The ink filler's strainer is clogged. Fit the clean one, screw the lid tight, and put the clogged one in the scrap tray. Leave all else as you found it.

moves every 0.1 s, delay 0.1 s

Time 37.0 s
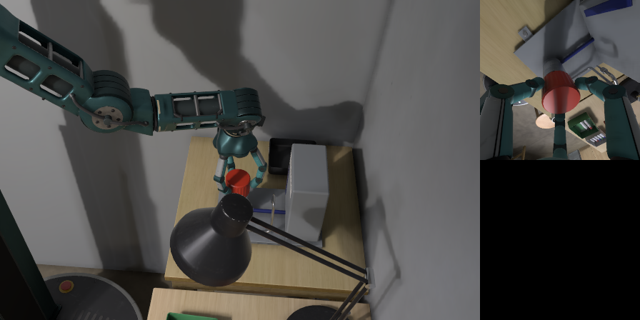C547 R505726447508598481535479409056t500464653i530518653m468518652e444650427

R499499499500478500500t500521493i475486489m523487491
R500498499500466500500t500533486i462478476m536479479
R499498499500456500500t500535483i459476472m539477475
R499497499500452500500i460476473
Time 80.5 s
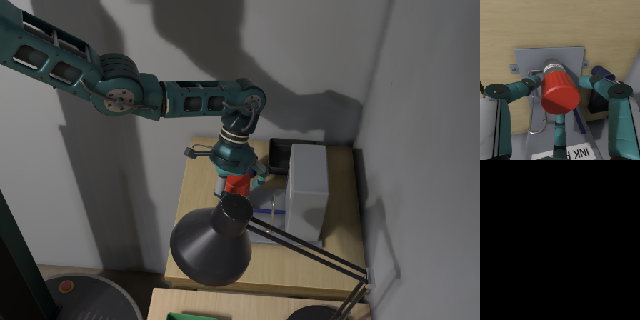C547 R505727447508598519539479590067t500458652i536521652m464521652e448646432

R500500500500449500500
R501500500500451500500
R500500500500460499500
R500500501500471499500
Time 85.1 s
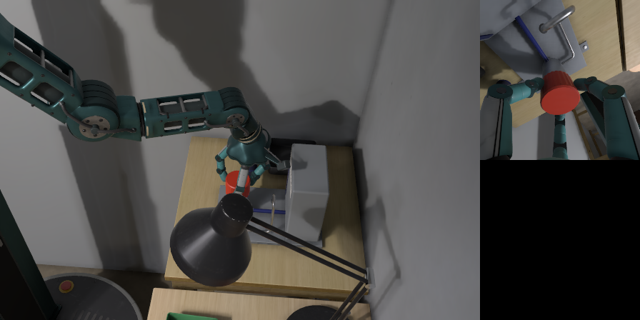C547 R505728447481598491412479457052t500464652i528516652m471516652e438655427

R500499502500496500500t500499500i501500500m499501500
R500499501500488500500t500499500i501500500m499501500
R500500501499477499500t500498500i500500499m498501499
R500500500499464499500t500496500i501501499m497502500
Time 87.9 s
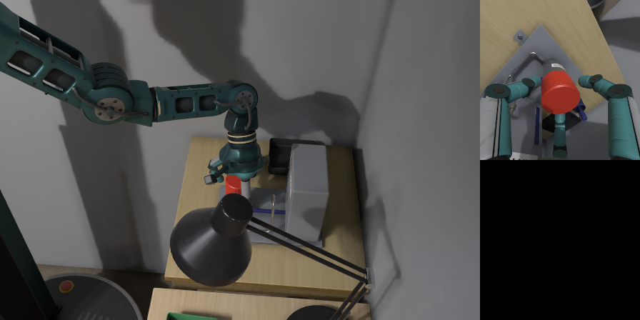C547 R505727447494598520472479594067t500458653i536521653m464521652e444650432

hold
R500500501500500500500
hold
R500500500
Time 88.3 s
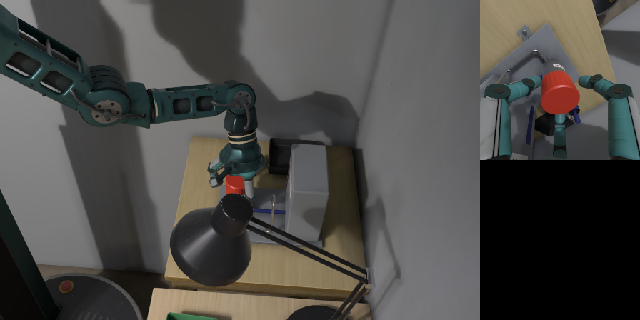C547 R505727447493598519464479591067t500458653i536521653m464521652e442651431

Rt500503500i497498500m502499500
Rt500506500i495497500m504498500
hold
Rt500501500i495497500m504498500
R500500500500501500500i495497500m504498501
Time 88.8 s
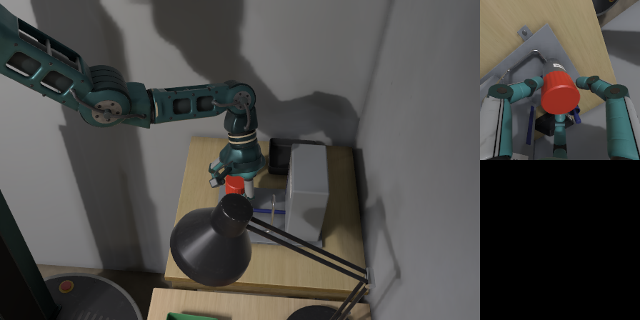C547 R505727447493598519465479591057t500462653i531518653m468518652e442651431

R500500501500503500500i495497500m504498501
R500500501500506500500t500507498i493496498m507496498
R499500500500513500500t500521493i477487489m522487490
R499500500500523500500t500533486i464479477m536479478
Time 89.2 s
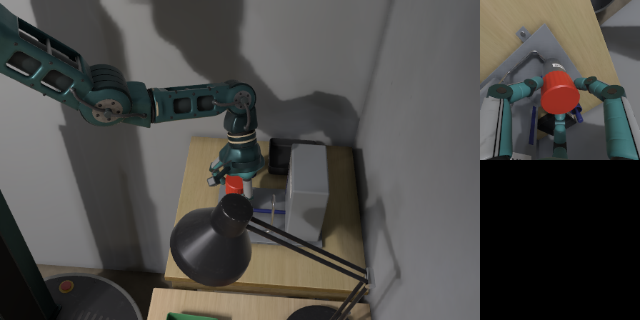C547 R505727447495598520475479595053t500463652i528516652m470517653e443650431

R499500500500537500500t500536483i460477473m540477473
R499499500500547500500t500535484i461477474m539477474
R499499500501551500500
R499499500501552500500
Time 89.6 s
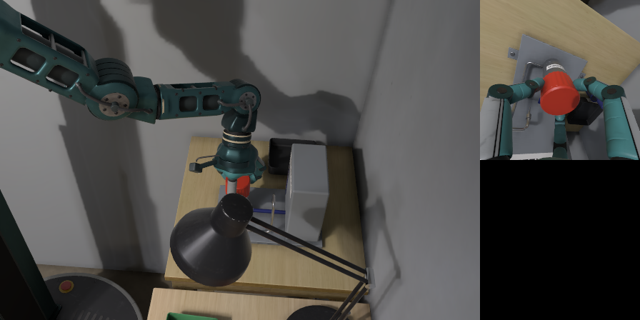C547 R505728447507598519528480594051t500464652i527516652m471517652e446648432

R499499500501553501500t500534485i462478475
R499499500501553500500
R499499500501552500500
R499499501501552500500
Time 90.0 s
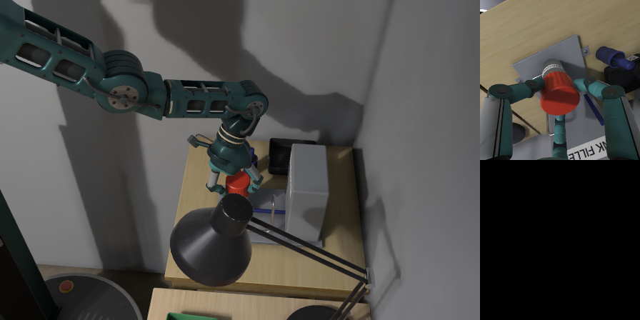C547 R505728447519598509587479545051t500464652i527516652m471517652e450643432

R499499501501553500500
R499499500501553499500
R499499501500552499500
R499499501500552499500
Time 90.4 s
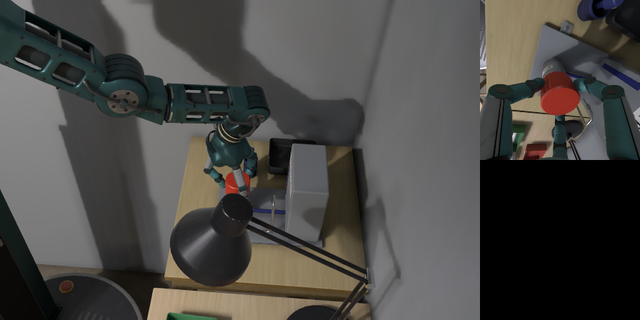C547 R505728447518598491589479460051t500464652i528516652m471517652e450644429

R499499501501552499500
R499499500501552499500
R499499501500553499500
R499499501499551499500
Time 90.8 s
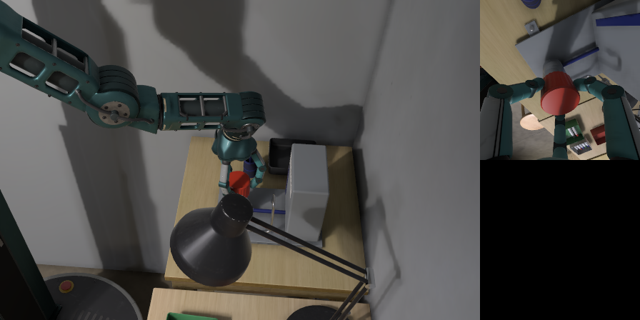C547 R505728447506598481534480408051t500464652i528516652m471517652e446649427

R499499501500541499500
R499499501500532499500
R499499501499528499500
R499499501499527499500
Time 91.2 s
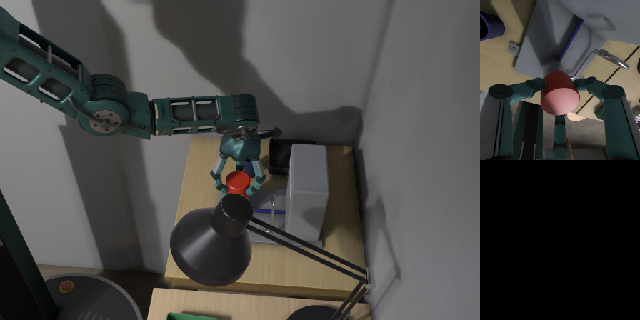C547 R505728447496598480487480403051t500464652i528516652m471517652e443651426

R499499501499526499500
R499499501499524499500
R499499501499522499500
R499499502499519499500
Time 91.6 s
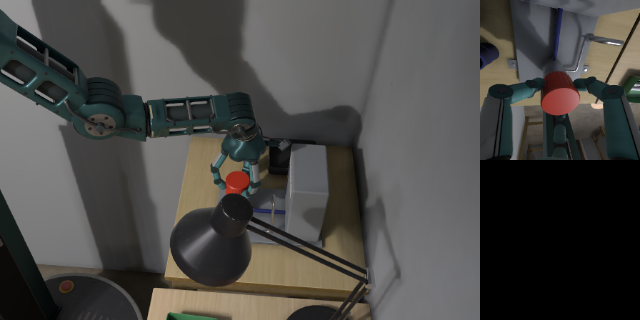C547 R505728447489598483451480415051t500464652i528516652m471517652e440654426

R499499502499513499500
Rm539476473
hold
Rt500531486
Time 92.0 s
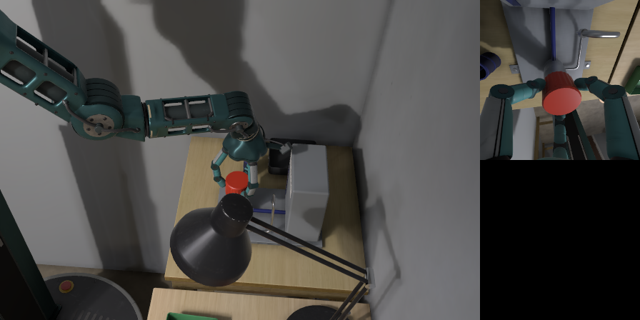C547 R505728447488598484445480419051t500466651i529517652m471517652e440654426

Rt500524491i468481483m532481482
Rt500508498i488493497m512493496
R499499500499505500500t500499500i500500501m499500500
Rt500499500i501500500
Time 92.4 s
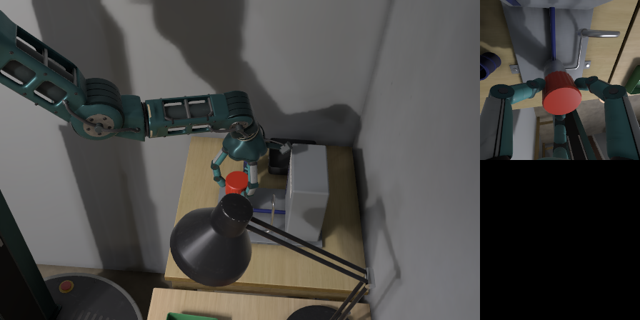C547 R505728447487598484444479420054t500465652i531518653m470517652e440654426

R499498499499505499500t500498500m499501500
R499494499t500498500i500500499m498501500
R500487499t500495500i503502499m494503500
R500478500501500498500t500494500i504502499
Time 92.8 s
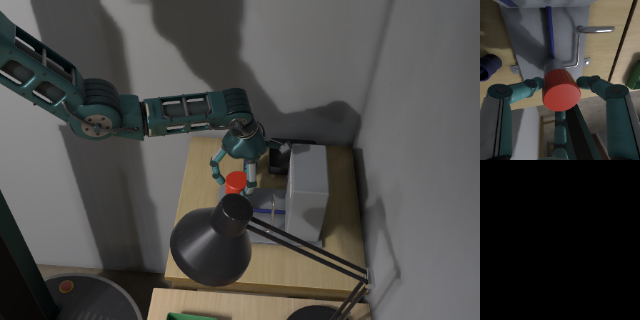C547 R505725447487598484441479422060t500462652i534519652m468519652e439655426

R501471503503500495500t500496500i504502500
R503469514509499484500i502501500
R505469526515498474500
R505468533519498469500
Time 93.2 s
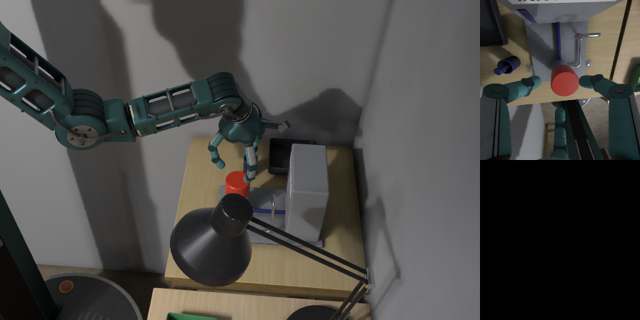C547 R507712454510599497440504420068t500458652i537521652m464521652e427662424

R505466536519498469500
R506466536517499474500
R508466536514499480500
R510469534508499489500
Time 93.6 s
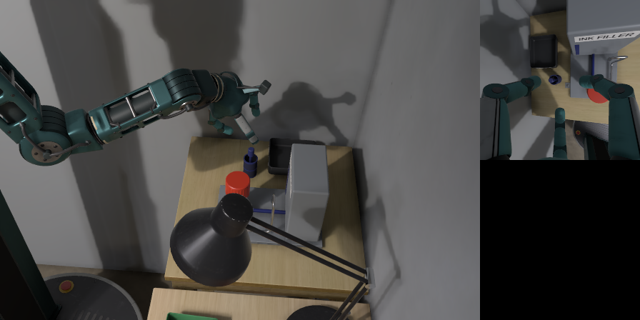C547 R510696470546586522451545425068t500458652i537521652m464521652e414667422

R509472531504499497500
R507479522
R504488513
R501495505
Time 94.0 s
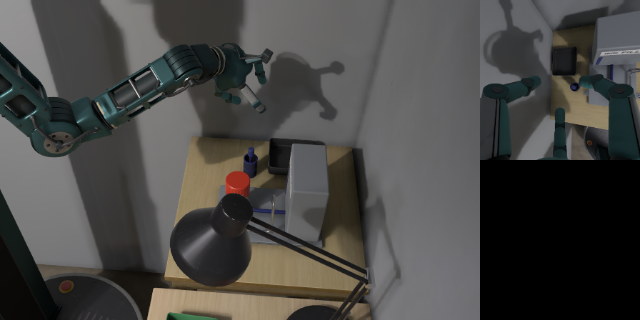C547 R513688480548584525453549427068t500458652i537521652m464521652e418665426

hold
R500500500501500500500
hold
hold
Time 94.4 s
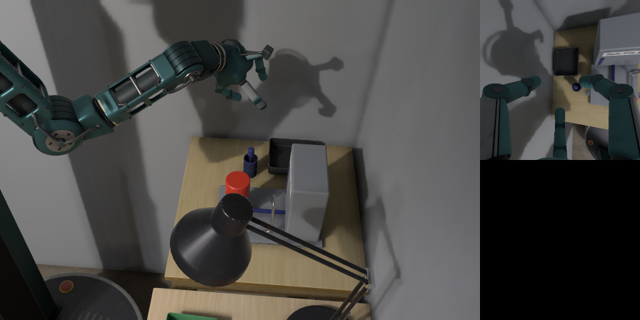C547 R513687481548584526453550427068t500458652i537521652m464521652e419665427

hold
R499504500e500504500
R499510500e500510500
R500516500e500516500
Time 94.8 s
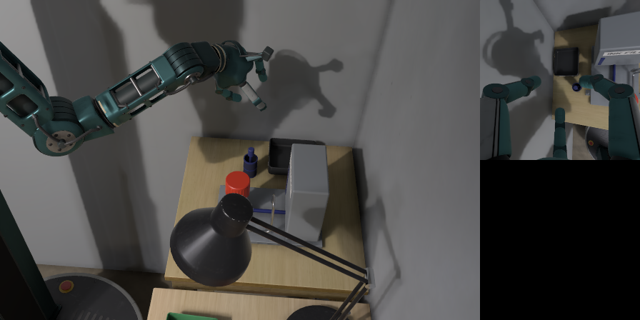C547 R513688481548584526453550427068t500458652i537521652m464521652e419666427

R500521500e500519500
R500526500e499521499
R500524500e500521500
R500521499e500521500
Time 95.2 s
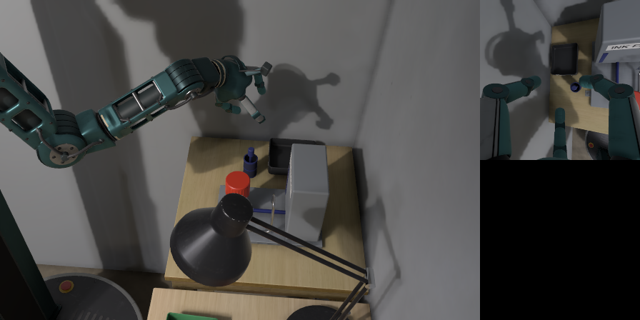C547 R513700481548584526453549427068t500458652i537521652m464521652e419676426

R500519499e501520500
R500520500e501520500
R500519500e501520500
R500519500e501520500
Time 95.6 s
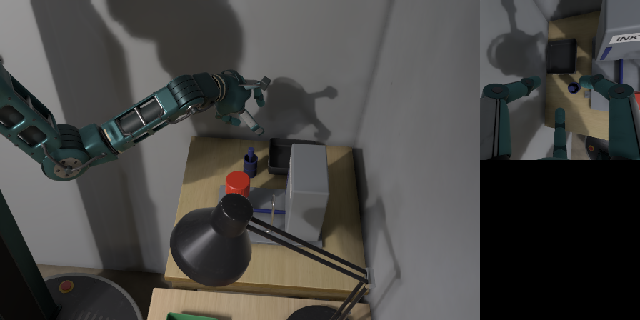C547 R513709481548584526453550427068t500458652i537521652m464521652e419685426

R500520500e501520500
R500520500e501520500
R500520500e501520500
R500519500e501520500
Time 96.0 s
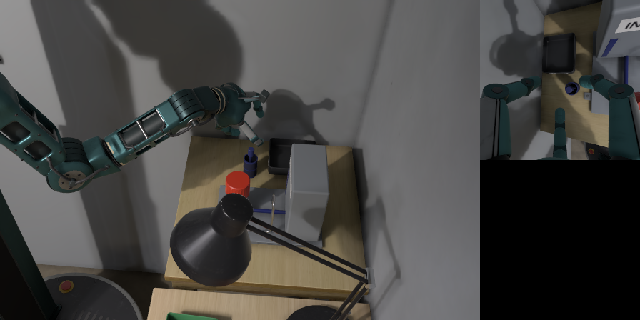C547 R513716481548584526453550427068t500458652i537521652m464521652e419692426

R500515500e502520501
R500509500e502515501
R500503500
hold
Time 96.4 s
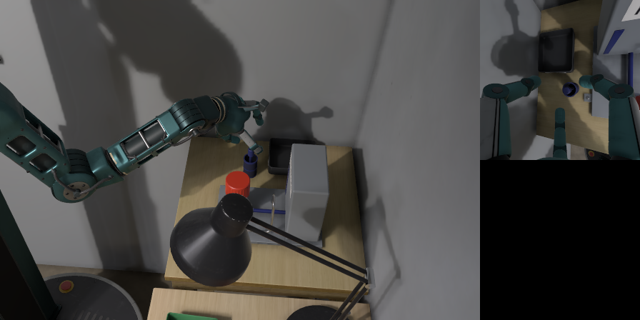C547 R513722481548584526453550427068t500458652i537521652m464521652e419700427

hold
hold
R500502500t500501500i499499500m501499500
R500504500t500506500i494497500m506496500
R500506500t500511500i490494500m510494500
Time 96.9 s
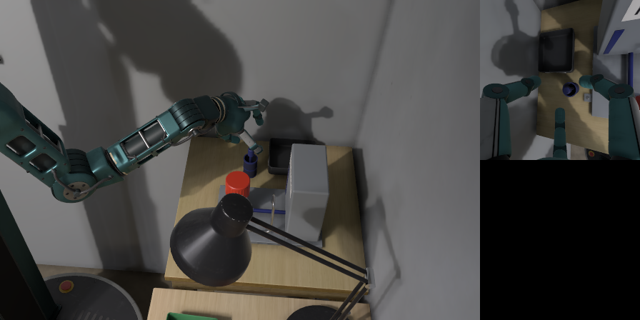C547 R513722481548584526453550427067t500458652i536521652m464521652e419700427

R500508499t500511500i490494500m510494500
R500511499t500511500i490494500m510494500
R500512500t500502501i499499500m501499500
R500513500t500508498i489494496m512493496
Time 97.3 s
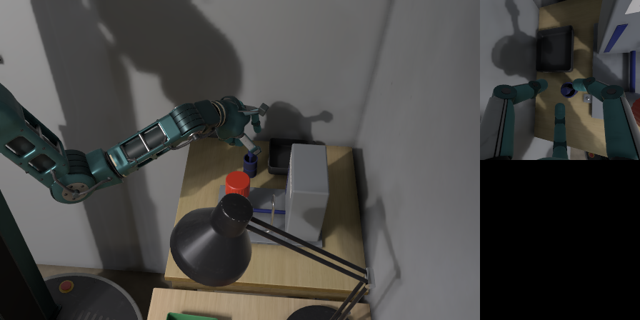C547 R513726481548584526453549427040t500472652i525514652m476514653e418700426

R500513500t500501500i499499500m502499500
R500513500t500504501i498499501m503498501
R500512500t500502501i500500502
R500511500t500511496i486492494m514492493
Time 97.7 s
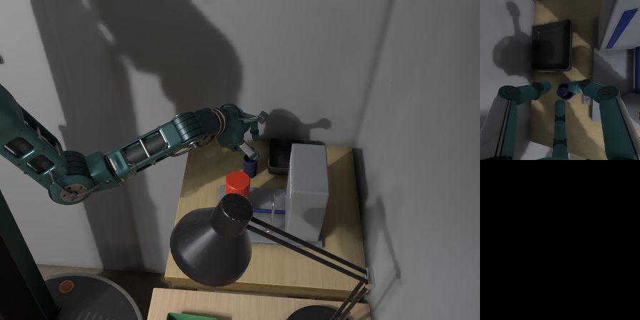C547 R513732481548584526453550427032t500475653i522513652m480512652e417701426

R500509499t500501500i499499500m501500500
R500506500i501501501
R500504500m493504503
hold
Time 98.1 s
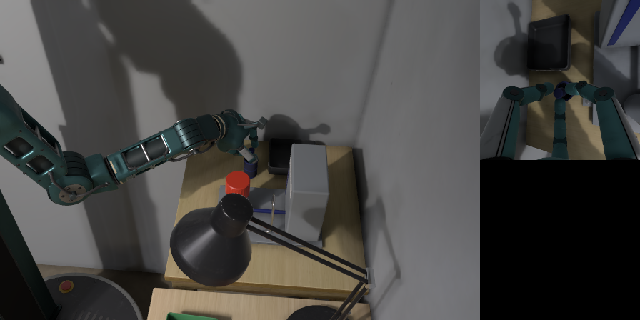C547 R513735481548584526453550427026t500478652i518511652m482510652e417701426

hold
R500500500
hold
Rt500503500i498499500m502499500
Rt500505500i496498500m504498500
Rt500505500
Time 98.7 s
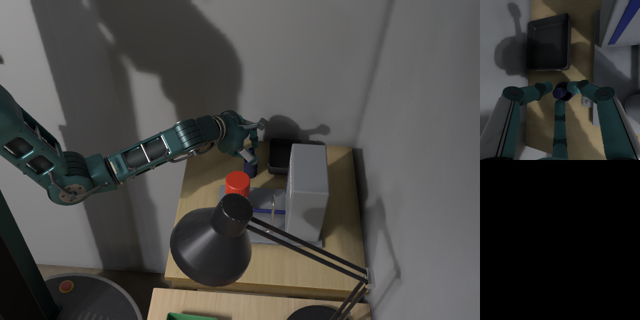C547 R513736481548584526453550427027t500479653i518511652m481511652e417701426

Rt500505500i496498500m504498500
Rt500505500i496498500m504498500
Rt500505500i496498500m504498500
Rt500503500i498499500m504497500
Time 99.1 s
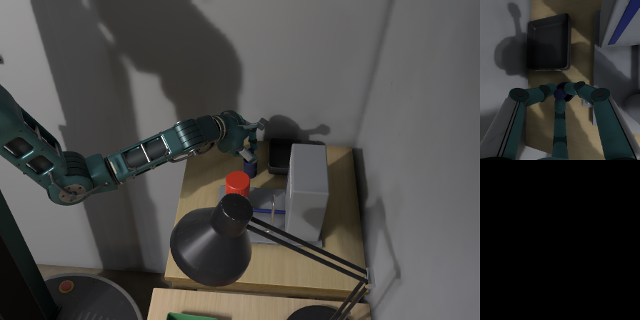C547 R513736481548584526453550427015t500485653i514508653m485508653e417701426

Rt500504498i496498498m504497498
Rt500508495i490494494m510494494
Rt500513493i484491490m516491490
Ri484491490m516491490
hold
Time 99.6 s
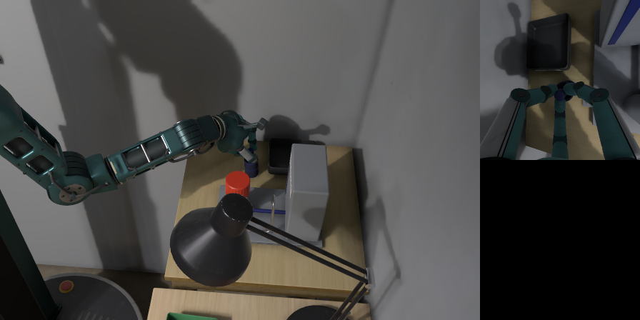C547 R513736481548584526453550427012t500487652i513507652m487507652e417701426

R500500500499499500500
hold
R500500500500500500500
hold
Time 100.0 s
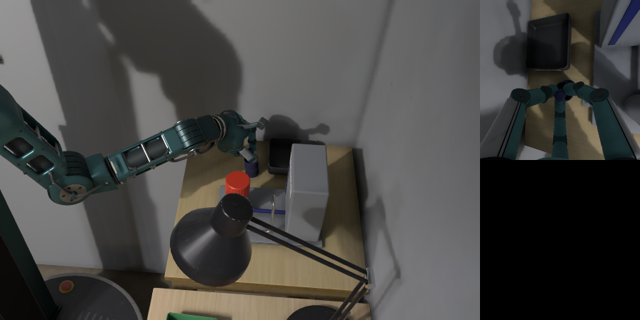C547 R513736481548584526454549426012t500487652i513507652m487507652e417701426

R500499500
R500493500499500503500
R502485501498500505500
R508474504496500508500
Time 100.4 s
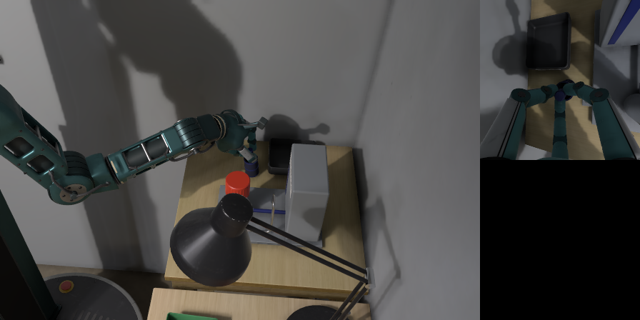C547 R513734481546586525452547426012t500488652i513507652m487507652e419700427

R515466507495501509500
R529468513497501506500
R541477517499501503500
R546491517
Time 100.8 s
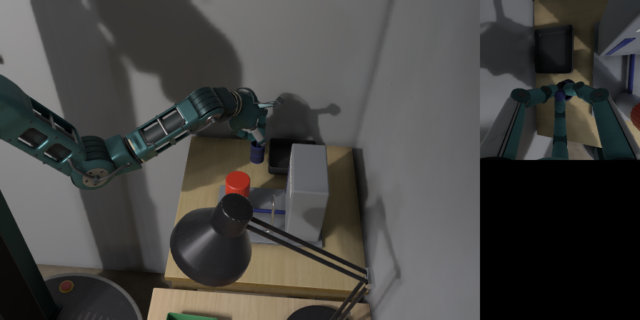C547 R520722484537591520447538424012t500488652i513507652m487507652e431693432

R543505515
R527513509500501499500
R510514503
R501510500
